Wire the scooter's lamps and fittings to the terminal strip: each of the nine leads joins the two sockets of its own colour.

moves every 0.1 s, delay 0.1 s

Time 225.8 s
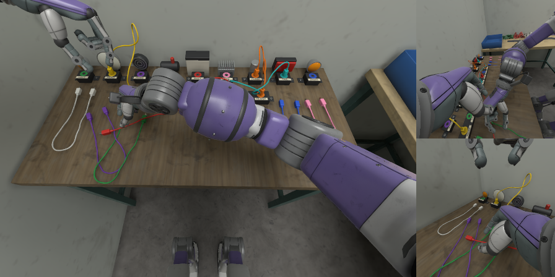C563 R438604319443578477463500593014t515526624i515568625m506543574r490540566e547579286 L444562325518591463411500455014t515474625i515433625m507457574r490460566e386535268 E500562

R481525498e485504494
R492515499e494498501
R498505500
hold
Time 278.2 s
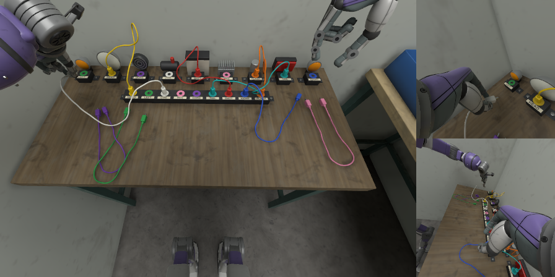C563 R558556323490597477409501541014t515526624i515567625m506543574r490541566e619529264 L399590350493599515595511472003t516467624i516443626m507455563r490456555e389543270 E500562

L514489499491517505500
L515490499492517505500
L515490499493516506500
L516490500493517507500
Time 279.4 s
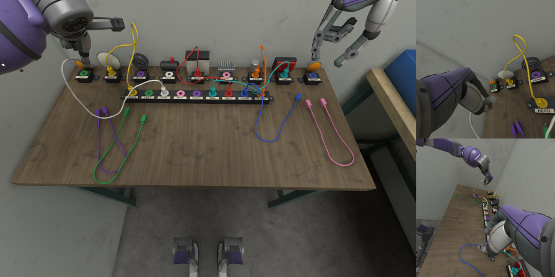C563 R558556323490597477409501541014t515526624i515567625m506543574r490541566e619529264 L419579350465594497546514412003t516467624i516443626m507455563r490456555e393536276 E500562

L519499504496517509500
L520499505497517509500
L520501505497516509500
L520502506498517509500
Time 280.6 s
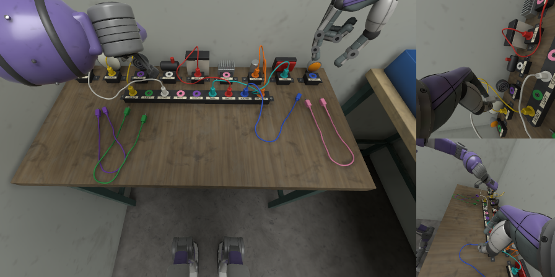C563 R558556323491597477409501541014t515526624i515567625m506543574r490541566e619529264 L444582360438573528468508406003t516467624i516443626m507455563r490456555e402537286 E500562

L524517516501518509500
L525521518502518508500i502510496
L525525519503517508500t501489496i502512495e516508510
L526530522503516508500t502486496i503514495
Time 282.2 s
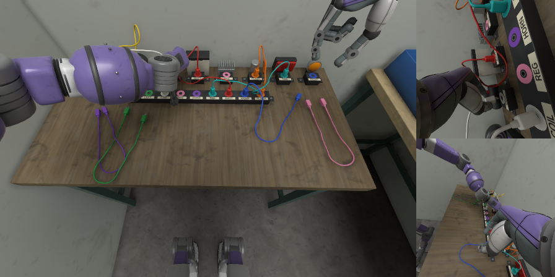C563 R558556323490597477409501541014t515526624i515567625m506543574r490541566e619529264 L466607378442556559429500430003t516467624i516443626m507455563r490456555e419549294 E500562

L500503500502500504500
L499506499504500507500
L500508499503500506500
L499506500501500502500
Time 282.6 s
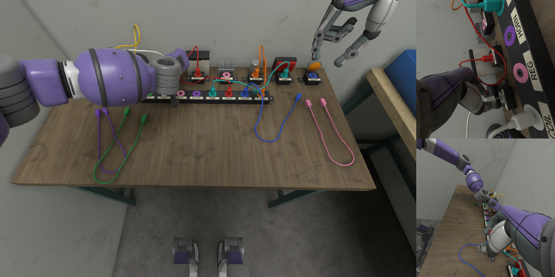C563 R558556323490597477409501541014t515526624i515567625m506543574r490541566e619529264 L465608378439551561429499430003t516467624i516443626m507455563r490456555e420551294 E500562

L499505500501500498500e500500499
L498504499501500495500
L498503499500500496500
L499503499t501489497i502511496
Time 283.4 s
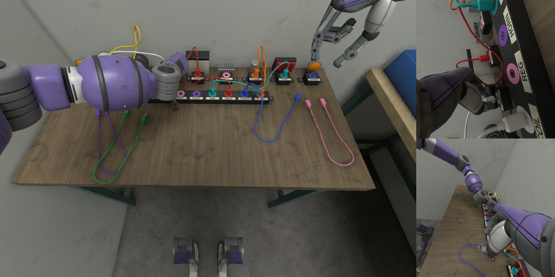C563 R558557323490597477409501541014t515526624i515567625m506543574r490541566e619530264 L465610378441552562429502430003t515467624i516443626m507455563r490456555e420552294 E500562

Lt502480493i504521491
hold
hold
hold
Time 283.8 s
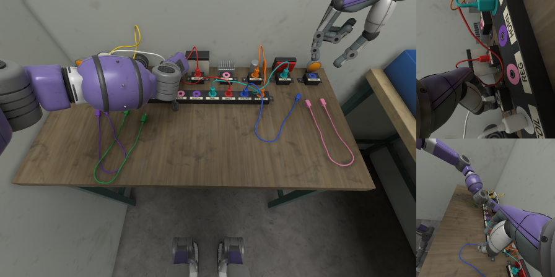C563 R558557323490597477409501541014t515526624i515567625m506543574r490541566e619530264 L465610378441552562429502430002t515466624i516443626m507455563r490456555e420552294 E500562

hold
L499503499500500498500t503477491i505525489
L498505499500500497500t504467484i507534481r500501501
L498506498500500496500t505465483i508535480
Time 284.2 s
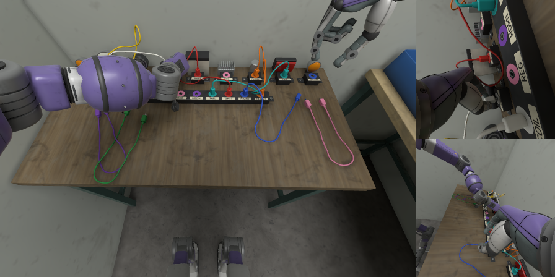C563 R558557323490597477409501541014t515526624i515567625m506543574r490541566e619530264 L465610378442552562429503430002t514466624i516443626m507455563r490456555e419552294 E500562

L498508498500500496500
R500500501 L497509498500500496500i508536479
L496509498500500496500
L495510497499500496500
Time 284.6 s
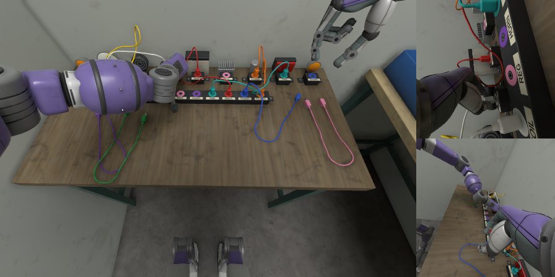C562 R558557323490597477409501541014t515526624i515567625m506543574r490541566e619530264 L465611378445555563429509430001t513464623i516443626m507455563r490457556e418554293 E500562

L495512497499499496500
L495513496499499496500
L494512496499500496500
hold
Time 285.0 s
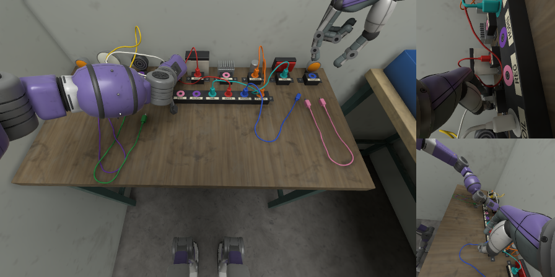C562 R558557323490597477409501541014t515526624i515567625m506543574r490541566e619530264 L464612378448557564430514430000t512463623i516441626m507455563r490457556e416555291 E500562

hold
hold
hold
L495510498
hold
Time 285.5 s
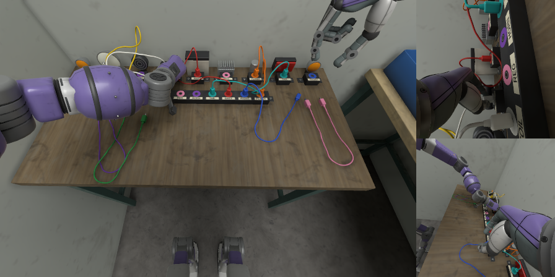C562 R558557323490597477409501541014t515526624i515567625m506543574r490541566e619530264 L464613377450558564430516431000t511462623i515440626m507455563r490457556e415556290 E500562

hold
hold
R500501505500497499500 L498505500
R501503509500493497500 L500501501r500499499
R500503509500488495500 L500501501t506478490i506530486m500500502r500500502
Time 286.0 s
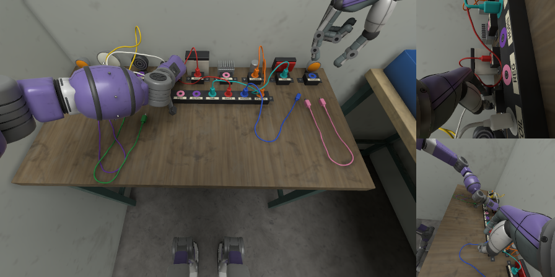C562 R559557323491597477408501540014t515526624i515567625m506543574r490541566e618530265 L464613378450558564430516431000t511462623i515440626m507455563r490457556e415556290 E500562

R500502507501484494500 L499499500t504492498i502514495m500500504r500502506
R499502505501482494500 L500489498t503509501i500496499m500502508r500501507
R499502504501482494500 L502475495t503512501i500492499m499501509r500501506e493485502
R500502503502482493500 L504459490500501500500t502512501i500492499r500501505e487475502
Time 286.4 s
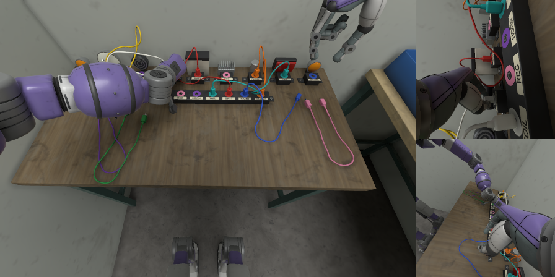C563 R559558326504597477402508519014t515526624i515567625m506543574r490541566e613530273 L464611377450559563430514430002t514464624i515439626m507456567r490459561e415554290 E500562

R500502503502482494500e488494515 L504453485498502500500t500506501m500500502
R500502504502481494500 L503449482494505499500t500501500i500499500m500500501
R500502504503481494500 L502449478491509498500
R500504503503481495500 L500454474489511497500
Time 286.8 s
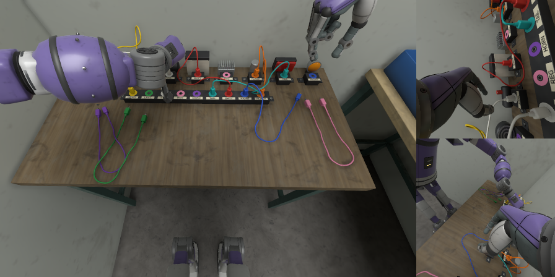C563 R560558328518597483402517493014t515526624i515567625m506543574r490541566e608528280 L466592372452561563427513433016t515475624i516432625m506457573r490460566e408542290 E500562

R500503503503481495500 L498458472487512497500i499500500
R501503504502482495500 L497466473485511496500
R501503504502481496500 L497471473483510495500
R501503504503482496500e494491506 L497478475483508494500e487474484
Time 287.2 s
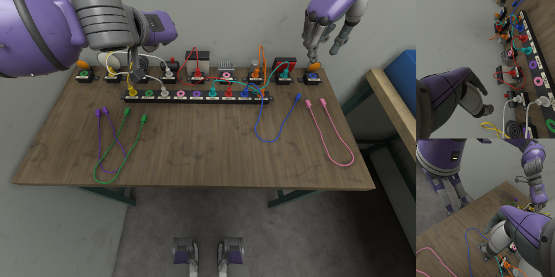C563 R561560330528596494409525467014t515526624i515567625m506543574r490541566e603527285 L466575360465574557417505444015t515474624i515432625m506457574r490460566e398528283 E500562

R501503503503482496500e496484503 L496481476483507494500
R501503503503481497500e495485504 L496484476483506493500
R502504503502481497500e496488502 L495487477482505493500
R502504504502481497500e495488503 L495489479483504493500
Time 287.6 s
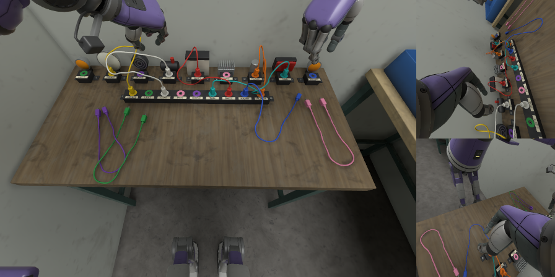C563 R561561332533594506423531444014t515526624i515567625m506543574r490541566e600522287 L465567348478589540412500453015t515474624i515432625m506457574r490460566e393519277 E500562

R502504504502481497500e496492502 L496491479482503492500
R502504503502481498500e496494503 L495492480482502492500
R502505503502481498500e496493503 L495493480482501492500
R503505504502481497500e497492501 L495493481483501492500
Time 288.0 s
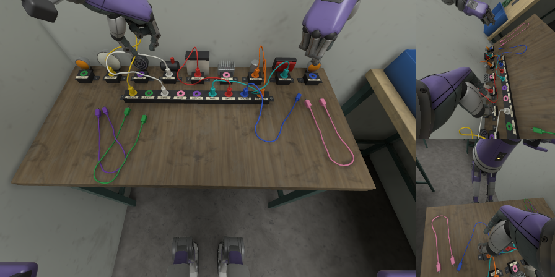C563 R562563334533593519443535426014t515526624i515567625m506543574r490541566e599519288 L464563338490598517410498457015t515474624i515432625m506457574r490460566e390518273 E500562

R503505504501481497500e496491502 L495494481483500492500
R503506505500481497500e495493503 L496494481483500491500
R503507505500481497500e497493502 L496494482483499492500
R503505505501481497500e497492502 L497490485486499493500
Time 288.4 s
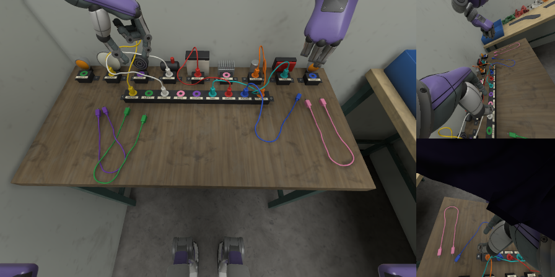C563 R563565336530591529467538414014t515526624i515567625m506543574r490541566e597515288 L462561329502600493409499458015t515474624i515432625m506457574r490460566e388519271 E500562

R504507504500481497500e497496502 L498492488489500494500
R504508505499481496500e497499502 L499495494
R504509505499481495500e496500503 L499499498497500499500
R504509505499481495500e495494502 Le500500500
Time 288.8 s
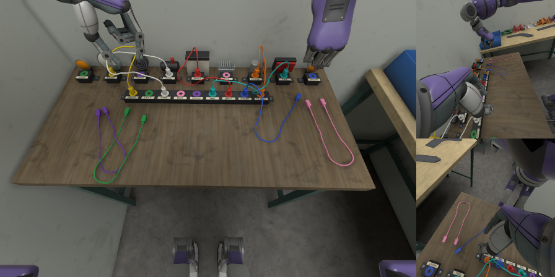C563 R565568339525590537495539408014t515526624i515567625m506543574r490541566e596514289 L461558323511597477409500458015t515474624i515432625m506457574r490460566e387520270 E500562

R504509505499482494500e494493503
R504510505499482493500e494498504
R504512505498483492500e494502505
R504513505498483490500e493504506
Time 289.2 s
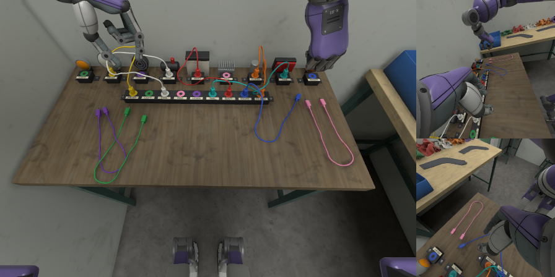C562 R566572341522588542523537410014t515526624i515567625m506543574r490541566e594512290 L461558323511597476409500458015t515474624i515432625m506457574r490460566e388520270 E500562

R503513506499484490500e493502505
R504517505499485489500
R504516505500485488500t500503500i500497500
R504519504500486486500t500505499i501495499r500500499
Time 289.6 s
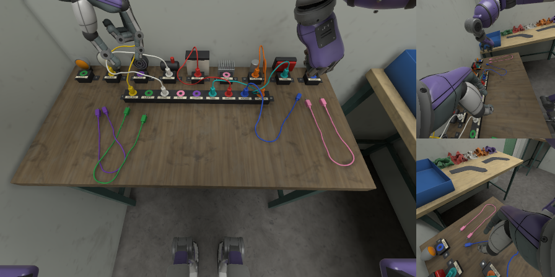C563 R568577344525586545549529418014t515526624i515567625m506543574r490541566e591513292 L461557323511597476409500458015t515474624i515432625m506457574r490460566e388520270 E500562

R504520504501487486500t501516495i502484495m500500498r500500497
R504523503502487486500t500503499i500496499m500501500r500499500
R504525503503488486500t500510497i501491497m500500498r500500499
R504528503503489485500t499492503i499508503m500500501r500500502
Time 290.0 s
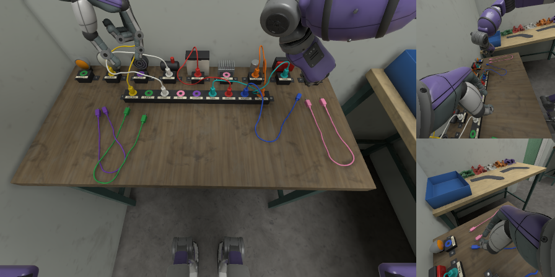C563 R570586346532579552570517431000t516537622i517556623m506544573r490540564e587517295 L461557323511597476409500458015t515474624i515432625m506457574r490460566e388520270 E500562

R504533503503489485500r500500501e483518510
R505539503504491486500m500500502e481523510
R505543503504493489500
R504542503502495493500
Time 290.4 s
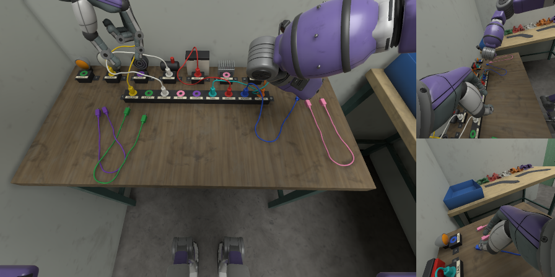C563 R572600347539569561582504443008t515530624i516563625m506544574r490540566e580525300 L461557323511597476409500458015t515474624i515432625m506457574r490460566e388520270 E500562

R503534503
R502520501
hold
R500500500
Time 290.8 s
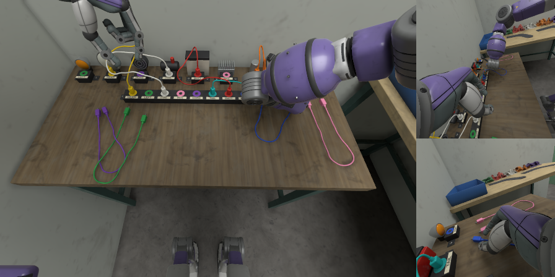C563 R574614349541565564585499447010t515529625i516564626m506544575r490540566e575535301 L461557323511597476409500458015t515474624i515432625m506457574r490460566e388520270 E500562

hold
hold
R506502503500499500500
R511505505500498500500
R513508506500498500500
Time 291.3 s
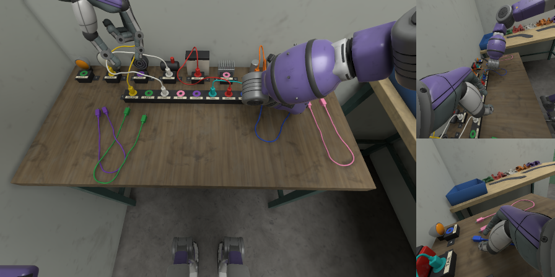C563 R575614349540565564585500448010t515529625i516564626m506544575r490540566e576535301 L461557323511597476409500458015t515474624i515432625m506457574r490460566e388520270 E500562

R512510506e509511495
R508510505e507512495
R505509503
R502505502
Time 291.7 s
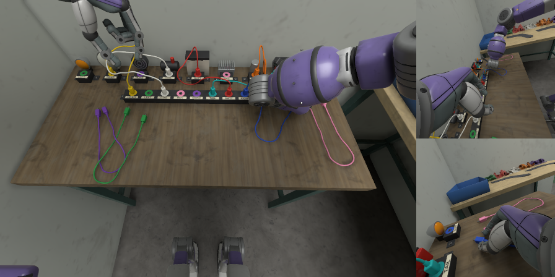C563 R579618352539565565586500449010t515529625i516564626m506544575r490540566e578539299 L461557323511597476409500458015t515474624i515432625m506457574r490460566e388520270 E500562

hold
hold
Rt500504500i500497500
Rt500506500i500495500
Rt500506500i500495500
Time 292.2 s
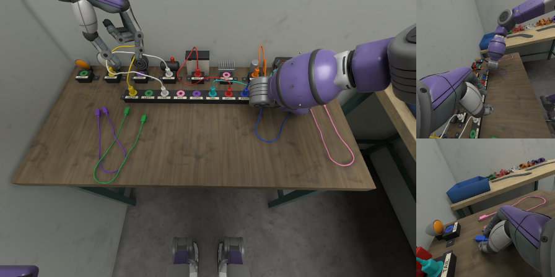C563 R580619352539565565586500449009t515530625i516563626m506544575r490540566e578540299 L461557323511597476409500458015t515474624i515432625m506457574r490460566e388520270 E500562

Rt500506500i501494500
Rt500504499i501495499
Rt501511496i502488496m500500497r500500498
R500500500t502519492i503482492r500500497
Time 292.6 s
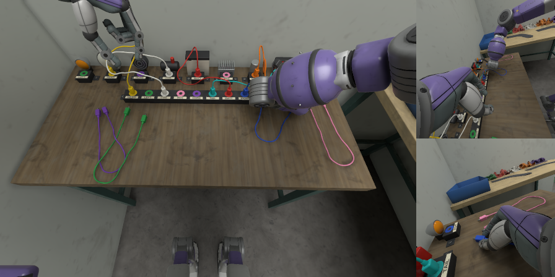C563 R580619352539565565586500449003t515534625i516560626m506544575r490540566e578540299 L461557323511597476409500458015t515474624i515432625m506457574r490460566e388520270 E500562

Rt502521492i503481492m500500497r500500497
Rt502521492i503480492m500500497r500500497
Rm500500497r500500497
Rm500500497r500500497
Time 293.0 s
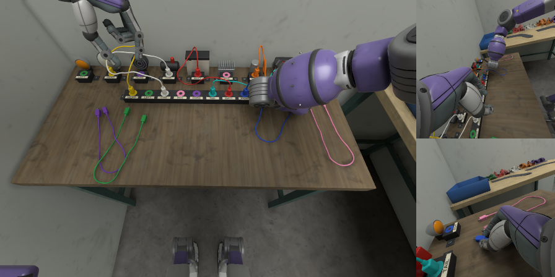C563 R580619352539565565586500449001t515535624i516558625m507544571r490540562e578540299 L461557323511597476409500458015t515474624i515432625m506457574r490460566e388520270 E500562

Rm500500497r500500497
hold
Rm500500497r500501497
hold
R500498500m500500497
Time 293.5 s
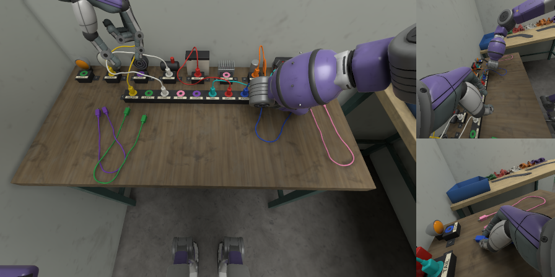C563 R580619352539565565586500449001t515535624i516558626m507544566r490541557e578540299 L461557323511597476409500458015t515474624i515432625m506457574r490460566e388520270 E500562

R500490501500502502500r500501499
R499482501499505504500
R499478502499510507500m500501499r500502499
R499480503498514509500
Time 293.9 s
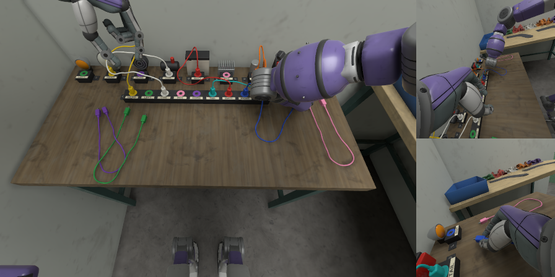C563 R580614352540567563583503445001t515535624i516558626m507544564r490542556e579537299 L461557323511597476409500458015t515474624i515432625m506457574r490460566e388520270 E500562

R499481505498516510500
R499483504498516511500
R499483504499516511500
R499484504500516511500
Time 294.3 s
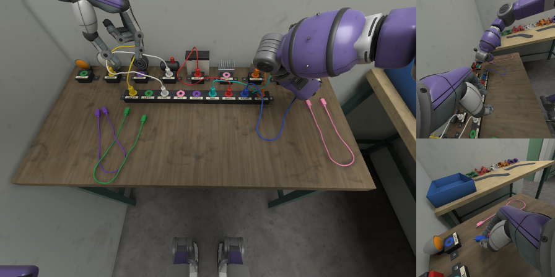C563 R579607353542575551567513427002t515535624i516558626m507545563r490543555e581533299 L461557323511597476409500458015t515474624i515432625m506457574r490460566e388520270 E500562

R500485504500515511500
R500485504501515511500
R500486504502516511500
R501487504502516510500
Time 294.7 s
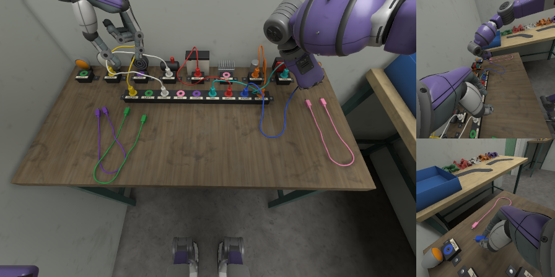C563 R579600355540581542545523414002t515535624i516558626m507545563r490543555e581531299 L461557323511597476409500458015t515474624i515432625m506457574r490460566e388520270 E500562

R501487505502516510500
R501487505503515511500
R502488504504515511500
R503488504504516510500e503493499
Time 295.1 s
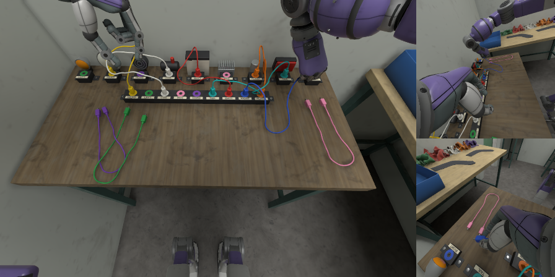C563 R579595356535586537520531407002t515535624i516558626m507545563r490543555e582530299 L461557323511597476409500458015t515474624i515432625m506457574r490460566e388520270 E500562

R503489505504516510500
R502489505505516510500
R503489505506516510500
R504490505506515509500
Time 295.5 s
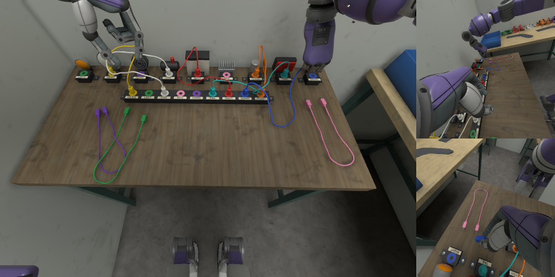C563 R580590358531589534492538408002t515535624i516558626m507545563r490543555e584528298 L461557323511597476409500458015t515474624i515432625m506457574r490460566e388520270 E500562

R504491505506515509500
R504491506506516510500t504520493
R506491506506516510500
R506492506506515509500
